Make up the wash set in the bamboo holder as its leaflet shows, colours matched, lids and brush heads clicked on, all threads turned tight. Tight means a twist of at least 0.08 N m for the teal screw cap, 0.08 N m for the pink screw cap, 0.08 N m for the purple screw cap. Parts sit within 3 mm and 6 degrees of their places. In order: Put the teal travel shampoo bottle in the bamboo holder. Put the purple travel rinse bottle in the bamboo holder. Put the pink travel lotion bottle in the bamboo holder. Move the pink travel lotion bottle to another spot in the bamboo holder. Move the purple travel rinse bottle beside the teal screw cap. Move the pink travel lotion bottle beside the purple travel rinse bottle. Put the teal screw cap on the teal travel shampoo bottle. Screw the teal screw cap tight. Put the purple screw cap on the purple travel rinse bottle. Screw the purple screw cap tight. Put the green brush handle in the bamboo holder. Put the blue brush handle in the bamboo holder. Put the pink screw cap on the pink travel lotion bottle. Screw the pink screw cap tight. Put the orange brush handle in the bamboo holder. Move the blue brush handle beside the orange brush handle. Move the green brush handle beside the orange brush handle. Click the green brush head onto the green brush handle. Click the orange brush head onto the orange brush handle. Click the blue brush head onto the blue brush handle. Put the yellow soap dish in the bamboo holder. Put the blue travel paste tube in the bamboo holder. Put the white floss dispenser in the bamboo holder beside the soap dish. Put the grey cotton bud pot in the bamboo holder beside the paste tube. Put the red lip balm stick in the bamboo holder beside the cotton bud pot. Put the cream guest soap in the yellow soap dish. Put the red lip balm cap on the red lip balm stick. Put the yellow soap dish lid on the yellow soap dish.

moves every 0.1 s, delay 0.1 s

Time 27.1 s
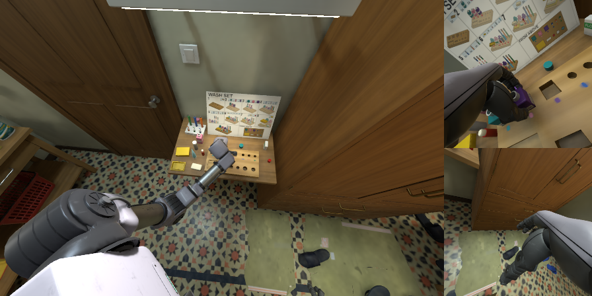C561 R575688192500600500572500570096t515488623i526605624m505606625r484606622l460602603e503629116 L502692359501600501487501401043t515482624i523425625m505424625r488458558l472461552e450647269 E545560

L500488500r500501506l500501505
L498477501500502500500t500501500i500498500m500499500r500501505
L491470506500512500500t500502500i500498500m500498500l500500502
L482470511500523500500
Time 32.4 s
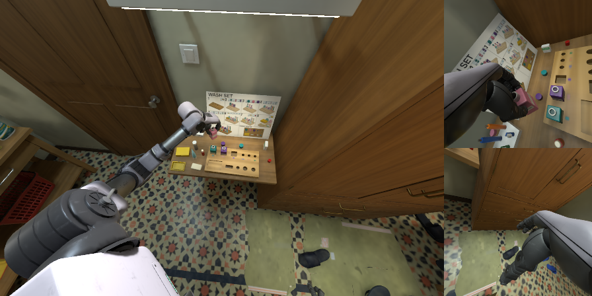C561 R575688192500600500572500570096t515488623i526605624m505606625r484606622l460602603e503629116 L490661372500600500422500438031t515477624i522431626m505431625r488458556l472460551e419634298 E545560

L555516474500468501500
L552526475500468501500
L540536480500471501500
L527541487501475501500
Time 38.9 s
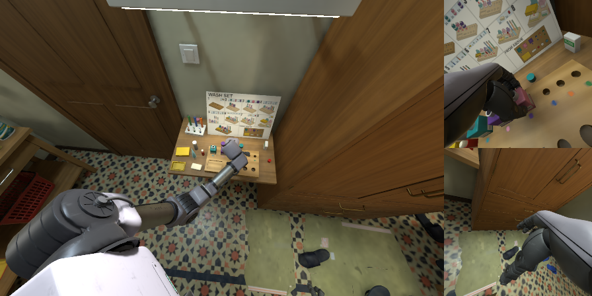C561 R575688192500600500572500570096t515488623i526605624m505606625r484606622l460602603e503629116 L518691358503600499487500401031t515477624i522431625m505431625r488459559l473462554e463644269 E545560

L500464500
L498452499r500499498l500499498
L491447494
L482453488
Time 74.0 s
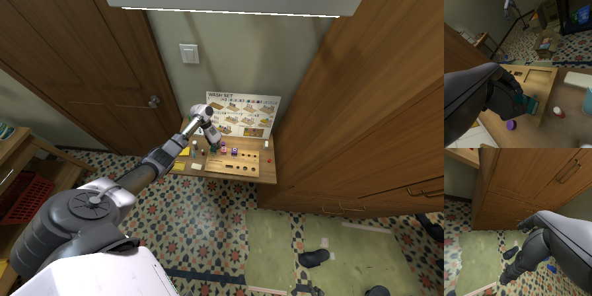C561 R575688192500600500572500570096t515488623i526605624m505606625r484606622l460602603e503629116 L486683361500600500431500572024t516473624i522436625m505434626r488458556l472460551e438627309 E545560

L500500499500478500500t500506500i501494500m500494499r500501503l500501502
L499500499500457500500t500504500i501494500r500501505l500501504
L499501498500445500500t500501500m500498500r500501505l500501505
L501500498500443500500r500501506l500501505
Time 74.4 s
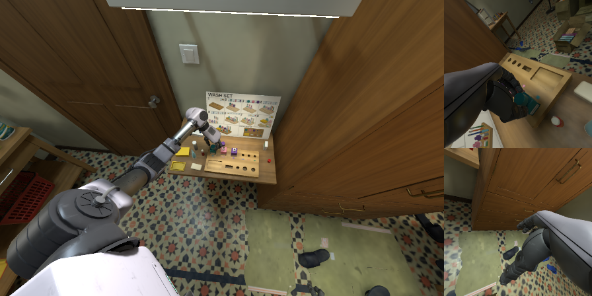C561 R575688192500600500572500570096t515488623i526605624m505606625r484606622l460602603e503629116 L485683361499600500408499540034t516478624i523430625m505428625r489459560l473461554e429630305 E545560

L502500499501443499500l500501504
L502499500501442499500i500499500r500500503l500501503
L502500500501441499500t499500500
L503499500502443499500r500500501
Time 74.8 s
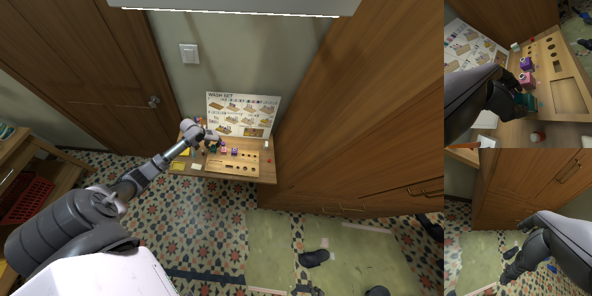C561 R575688192500600500572500570096t515488623i526605624m505606625r484606622l460602603e503629116 L486683361499600499408498461034t516478624i523429625m505429626r489460565l473463559e414636292 E545560

L502500500502442499500
L501500501501442500500
L501500501501442501500
L502499502501443501500
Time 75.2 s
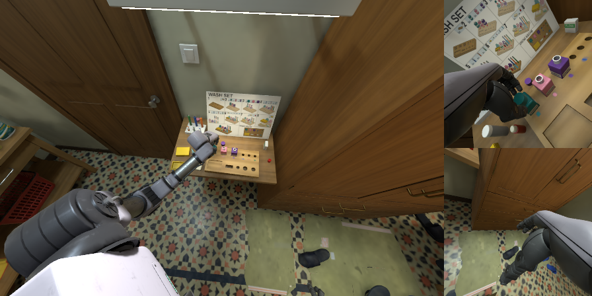C561 R575688192500600500572500570096t515488623i526605624m505606625r484606622l460602603e503629116 L486683361500600499465499406034t515478624i523428625m505429626r489460566l473463559e425645276 E545560

L502499501501442501500
L500500501501443501500
L500500501500442502500
L500499501500445502500
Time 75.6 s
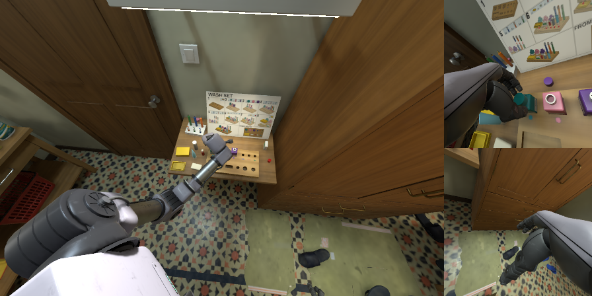C561 R575688192500600500572500570096t515488623i526605624m505606625r484606622l460602603e503629116 L486684362501600500544499410034t515478624i523428625m505429626r489460566l473463559e447646273 E545560

L501498501501460502500
L500499501501478501500
L499500500500491501500
hold
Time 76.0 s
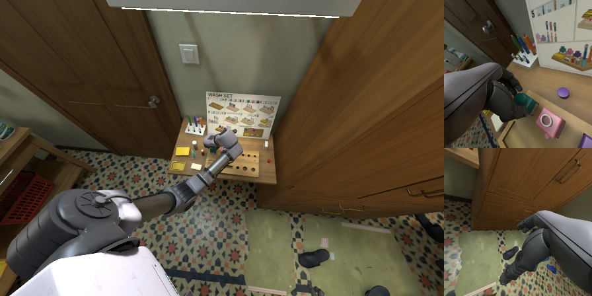C561 R575688192500600500572500570096t515488623i526605624m505606625r484606622l460602603e503629116 L487683362500600501581500441034t515478624i523428625m505429626r489460566l473463559e460642279 E545560

hold
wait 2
L500501500t500497500i500502500m500504500
L500501500500501500500t500496500i500504500m500505500
Lt500496500m500506499
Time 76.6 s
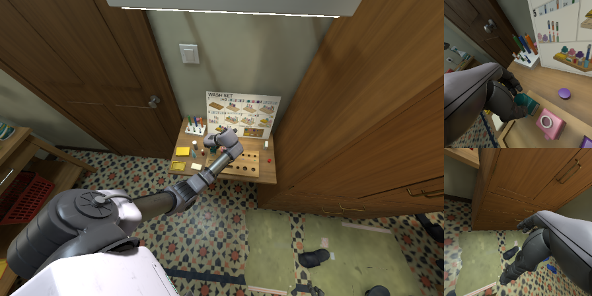C561 R575688192500600500572500570096t515488623i526605624m505606625r484606622l460602603e503629116 L487683362500600501581501442033t515477624i523429625m505430626r489460566l473463559e461641280 E545560

Lt500496500i500504500m500506499
Lt500496500i500504500m500505500
Lt500501500i500504500m500499500
Li500504500
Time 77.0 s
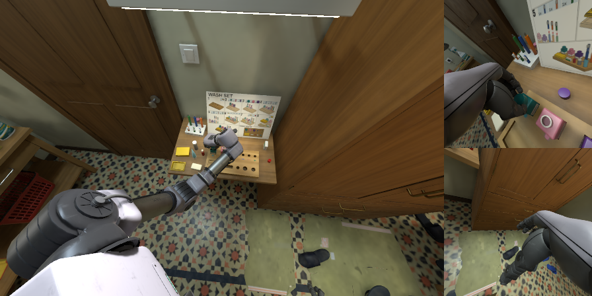C561 R575688192500600500572500570096t515488623i526605624m505606625r484606622l460602603e503629116 L487683362500600501581501441024t515473624i522434625m505435626r489460566l473463559e460642280 E545560

L500501500499504500500i500504501
L501501499499523500500t501496500i500501500m500502500
L501501499500544500500t501490498i500502499m500505499r500500498l500499498
L499501497500556500500t501487497i500503498m500506498r500500497l500500497
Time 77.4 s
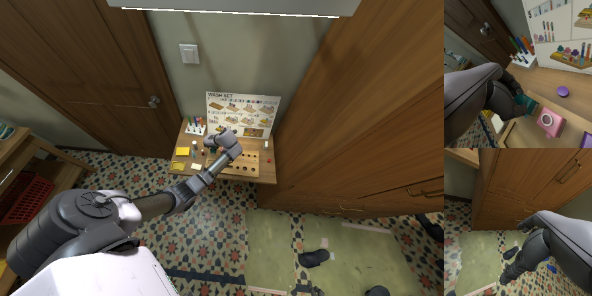C561 R575688192500600500572500570096t515488623i526605624m505606625r484606622l460602603e503629116 L487683362500600500573500432024t515475624i522437626m505434625r489460566l473463559e458643278 E545560

L499500498500558499500t500488497i500505498m500507498r500500497
L500500499500559499500t500487497i500507498m500508497r500500497l500500498
L499500499500559499500t500486496m500509497r500500497l500500498
L499500499500558499500t500484495i499507498m500510496r500500497l500500498
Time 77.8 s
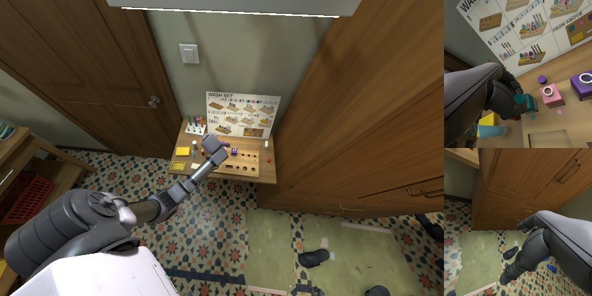C561 R575688192500600500572500570096t515488623i526605624m505606625r484606622l460602603e503629116 L487684361499600499501499400020t516471624i522437625m505435625r489460562l473463556e439647272 E545560

L499500499500558499500r500500497l500500498
L499500499500560499500r500499497l500499498
L498499500500559499500l500499498
L498499500499560499500
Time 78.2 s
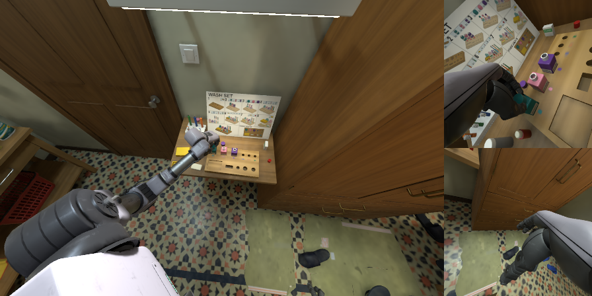C561 R575688192500600500572500570096t515488623i526605624m505606625r484606622l460602603e503629116 L487684361498600500428499431020t515471624i522438625m505435625r489460558l473462554e419642281 E545560

L498499501499559499500r500499499l500499498
L499500501498558499500
L499500501498559499500
L499499501499560499500r500499499l500499499
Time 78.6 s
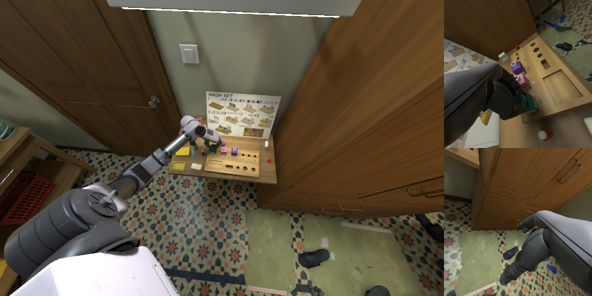C561 R575688192500600500572500570096t515488623i526605624m505606625r484606622l460602603e503629116 L486684361498600501400498507020t515471624i522438625m505435625r488458557l472461551e418633298 E545560

L500499501499555499500t500488497i500505498m500508497l500499500
L501499500499536500500t500496499i500502499m500503499
Lt500501500i500499500m500499500r500501501l500501500
L499500499499503501500l500501500
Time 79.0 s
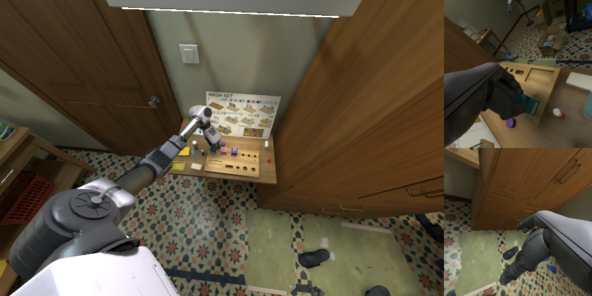C561 R575688192500600500572500570096t515488623i526605624m505606625r484606622l460602603e503629116 L486684361500600501429500570020t515472624i522438624m505435625r488457556l472460551e437628308 E545560

Li500499500m500499500
Lt500501500i500499500m500499500
L501500500500496500500t500503500i500497500m500497500
L500501500500477500500t500505500i501494500m500495499r500501502l500501503
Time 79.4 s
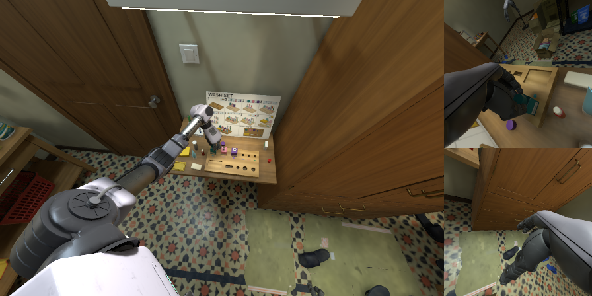C561 R575688192500600500572500570096t515488623i526605624m505606625r484606622l460602603e503629116 L486684361500600500431500572024t515473624i522436625m505433626r488458557l472461551e439627309 E545560

L499501500500457500500r500501505l500501504
L499500498500446500500t500502500i500496500m500498500r500501506l500501506
L501500498500443499500r500501506l500501505
L503500499501442499500r500500504l500500504
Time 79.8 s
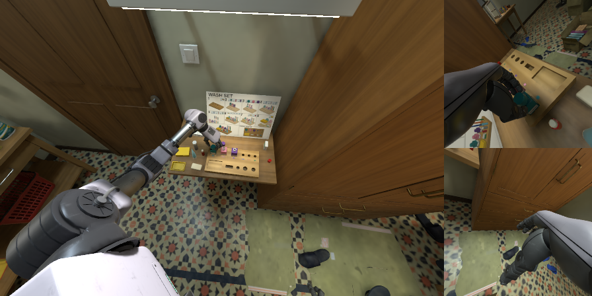C561 R575688192500600500572500570096t515488623i526605624m505606625r484606622l460602603e503629116 L485684361498600500405498530034t515478624i523430625m505428625r489460561l473462555e424631302 E545560

L502500499501442499500l500500502
L502499499501443499500r500500501
L502499500501442499500
L502499501502441499500
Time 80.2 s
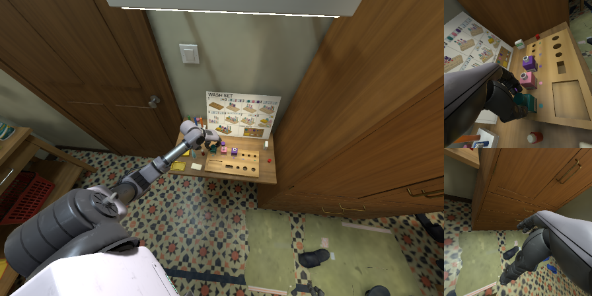C561 R575688192500600500572500570096t515488623i526605624m505606625r484606622l460602603e503629116 L486684361499600499412498452034t515478624i523429625m505428625r489460565l473462559e415638288 E545560

L502500501502441500500
L502500500501442501500
L501500501501442501500
L501500502501442501500
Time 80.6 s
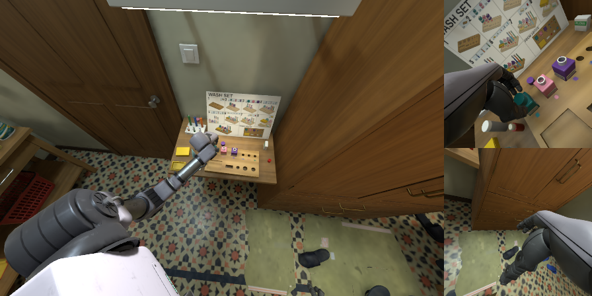C561 R575688192500600500572500570096t515488623i526605624m505606625r484606622l460602603e503629116 L487684361500600499475499403034t515478624i523429625m505428625r489460566l473462559e431646274 E545560

L501500501501443501500
L501499501500442501500
L501499501500445502500
L500498501500461502500
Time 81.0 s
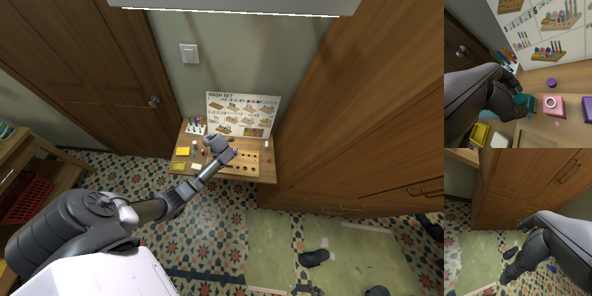C561 R575688192500600500572500570096t515488623i526605624m505606625r484606622l460602603e503629116 L487684362501600500554499416034t515478624i523429625m505428625r489460566l473462559e452645274 E545560

L500499500500479502500
L499500500500492501500
hold
hold
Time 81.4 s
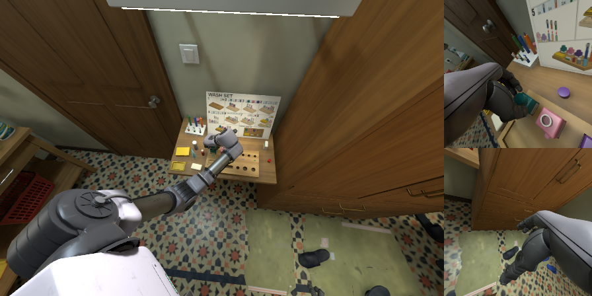C561 R575688192500600500572500570096t515488623i526605624m505606625r484606622l460602603e503629116 L487684362500600500581500441034t515478624i523429625m505428625r489460566l473462559e460642280 E545560

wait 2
Lt500497500i500502500m500503500
L499501500t500496500i500503500m500505500
Lt500496500m500505500
Lt500496500i500503500m500505500
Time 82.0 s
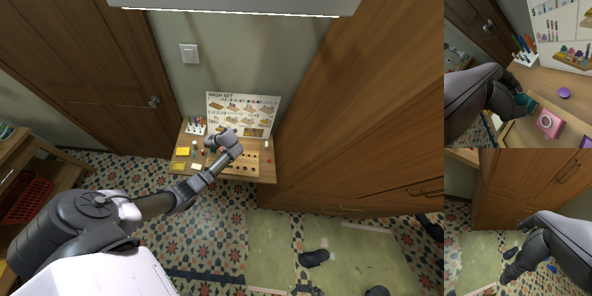C561 R575688192500600500572500570096t515488623i526605624m505606625r484606622l460602603e503629116 L487684362500600500581500441030t515475624i522431625m505431625r489460566l473462559e460641280 E545560

Li500503500m500505500
Lt500501500m500502500
Li500503500m500500499
L501500500500504500500i500503500
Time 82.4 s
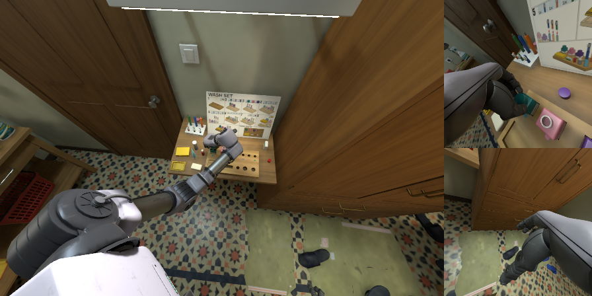C561 R575688192500600500572500570096t515488623i526605624m505606625r484606622l460602603e503629116 L486684362500600500581500441024t515474624i522434625m505435626r489460566l473462559e460641280 E545560

L501501499500522500500i500503501m500499500
L500501499500541500500i500501500
L499501498500552500500t501488497i500504498m500505498r500500499
L499500499500555500500t502476492i499509496m500511495r500500497l500500498
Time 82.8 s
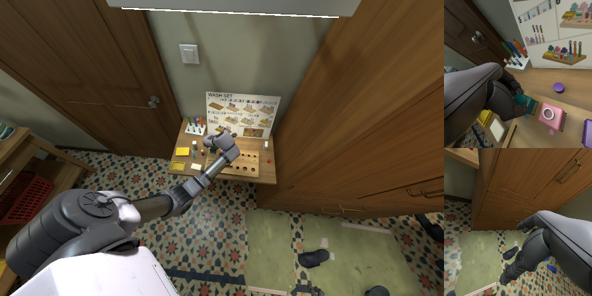C561 R575688192500600500572500570096t515488623i526605624m505606625r484606622l460602603e503629116 L487684362500600500560500420025t515475624i522437626m505434625r489460566l473462559e454644275 E545560

L500499499500555499500t503468488i499514495m500516493
L499499499500555499500r500500497l500500497
L499499499500555499500t502472489m500517493r500500497
L499499499500555499500l500500498
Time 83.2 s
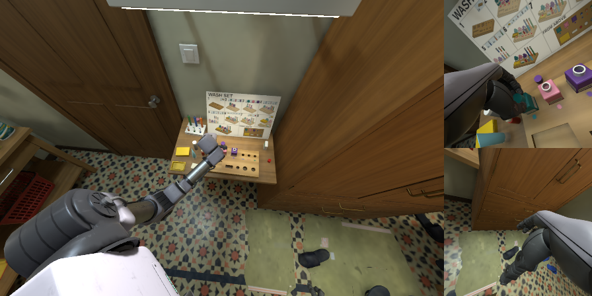C561 R575688192500600500572500570096t515488623i526605624m505606625r484606622l460602603e503629116 L487684361499600499487499401017t516469623i522439624m505435625r489460563l473462557e435647272 E545560

L500499500500555499500r500500497l500500498
L499499500500556499500l500500498
L498499500499555499500r500499497l500499498
L498499500499554499500
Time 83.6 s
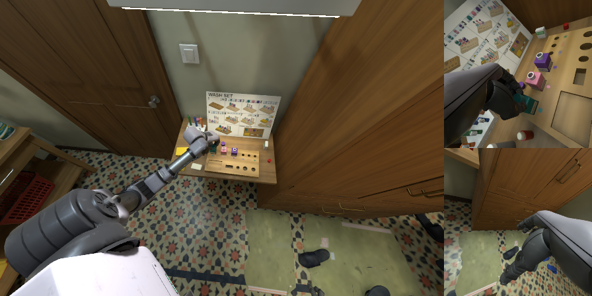C561 R575688192500600500572500570096t515488623i526605624m505606625r484606622l460602603e503629116 L486684361498600500421499439017t516469623i522439624m505435625r489460559l473462554e417641283 E545560

L499499501499546498500
L500498501499538498500r500499499l500499498
L500499500499533499500
L500499501499532500500
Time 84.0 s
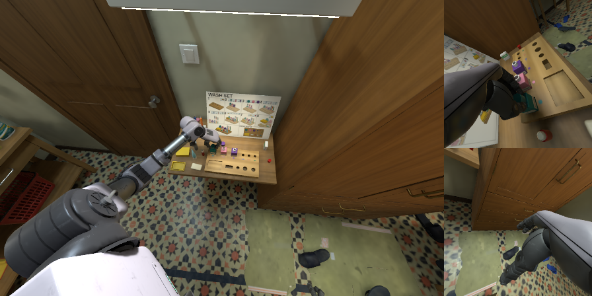C561 R575688192500600500572500570096t515488623i526605624m505606625r484606622l460602603e503629116 L486684361500600501400500500017t516469623i522440624m505435625r488459557l473461552e416633297 E545560

L500499501499532500500t501472489r500499499l500499499
L500499501499532500500
L499499500500532500500
L500499500500531500500
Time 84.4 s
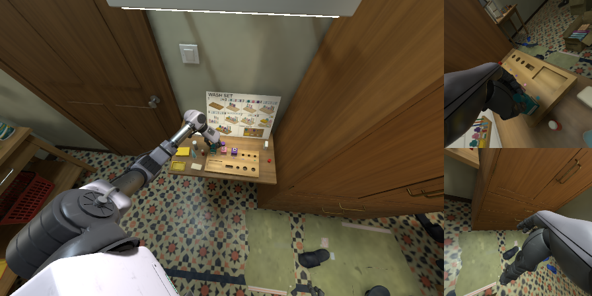C561 R575688192500600500572500570096t515488623i526605624m505606625r484606622l460602603e503629116 L485684361500600500410500543017t515469623i522440624m505435625r488458556l472460551e427630304 E545560

L500499501500532501500
L501499501499530501500
L501499500499519501500
hold
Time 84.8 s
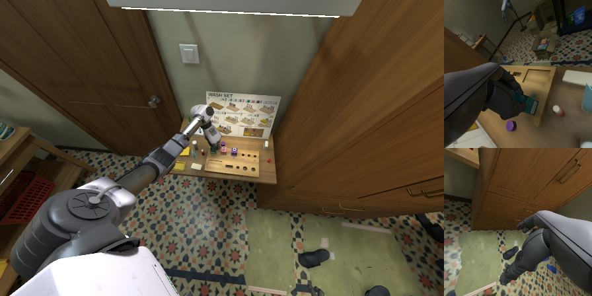C561 R575688192500600500572500570096t515488623i526605624m505606625r484606622l460602603e503629116 L485684361501600500437500577017t516469623i522440624m505435625r488457556l472460551e441626310 E545560

hold
hold
L500500501t499479492i499509497m500513494
Lt500493498i500503499m500505498
Lt500501500i500499500m500499500
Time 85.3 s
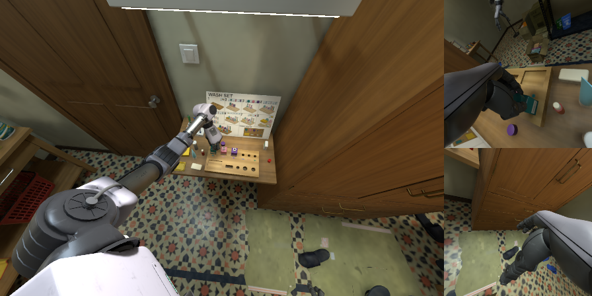C561 R575688192500600500572500570096t515488623i526605624m505606625r484606622l460602603e503629116 L485684361500600500442500581017t517469623i522439624m505435625r488457556l472460551e444625311 E545560

hold
Lt499500500m500499500
Lt499500500i500499500
Lt499502500i500497500m500497500
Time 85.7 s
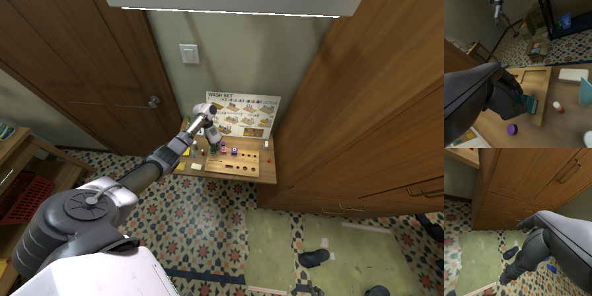C561 R575688192500600500572500570096t515488623i526605624m505606625r484606622l460602603e503629116 L485684361500600500442500581022t517472624i522437624m505433625r488457556l472460551e444625311 E545560

Lt499507500i501493500m500494500r500501503l500501502
Lt499507500i501493501m500494500r500502506l501502505
Lt499504500m500497500r500503507l501502506
L500498500500499500500t499502500i500497500r500501506l500502505
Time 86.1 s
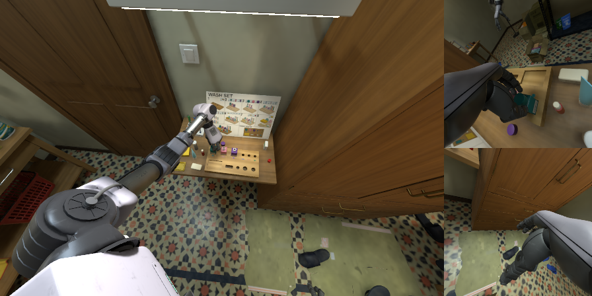C561 R575688192500600500572500570096t515488623i526605624m505606625r484606622l460602603e503629116 L485684361500600500442500581034t516478624i523430625m505427625r489459560l473462554e444625311 E545560

L501490500500497500500i500497500r500500504l500501504
L502483503501493500500r500500503
L508486510501482500500
L515496518500472500500r500500501
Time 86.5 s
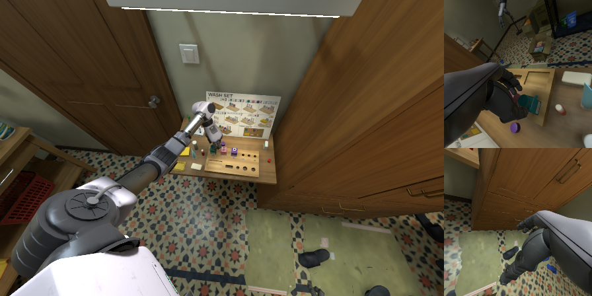C561 R575688192500600500572500570096t515488623i526605624m505606625r484606622l460602603e503629116 L486679362500600501436499577037t515479624i523427625m505427625r489460566l473463559e441626311 E545560

L519503522499466499500
L521507523500463499500
L520511522501462499500
L519515520501463499500
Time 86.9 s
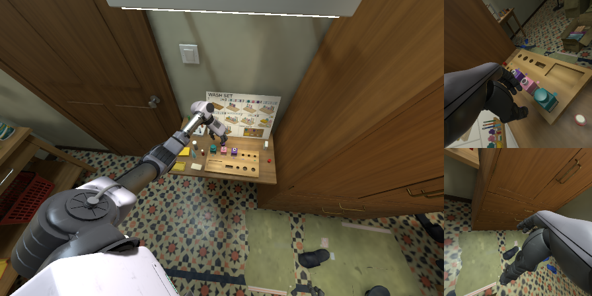C561 R575688192500600500572500570096t515488623i526605624m505606625r484606622l460602603e503629116 L494681371500600500407500538037t515479624i523427625m505427625r489460566l473463559e440625311 E545560

L516520518501463500500
L513524515501463500500
L509525509501467499500
L505524505501471499500
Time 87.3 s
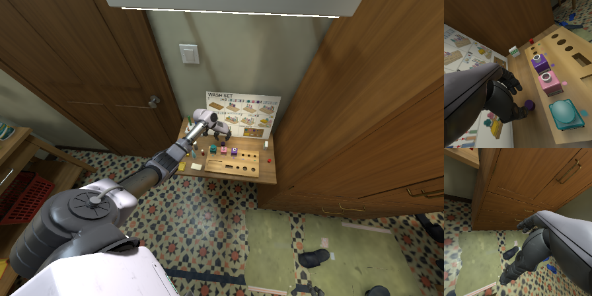C561 R575688192500600500572500570096t515488623i526605624m505606625r484606622l460602603e503629116 L500689378500600499401500487037t515479624i523427625m505427625r489460566l473463559e442630306 E545560

L502521503501478500500
L501516501502485500500
L500511500
hold
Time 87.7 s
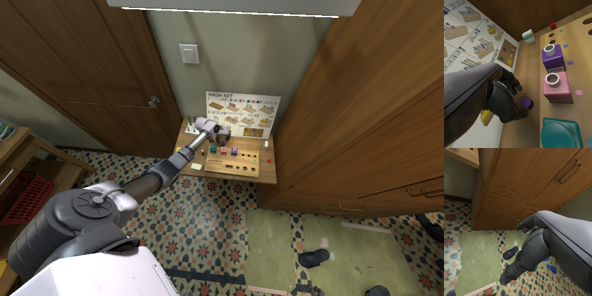C561 R575688192500600500572500570096t515488623i526605624m505606625r484606622l460602603e503629116 L501697379501600500409501460037t515479624i523427625m505427625r489460566l473463559e443634300 E545560

L500502501500500501500
hold
hold
hold
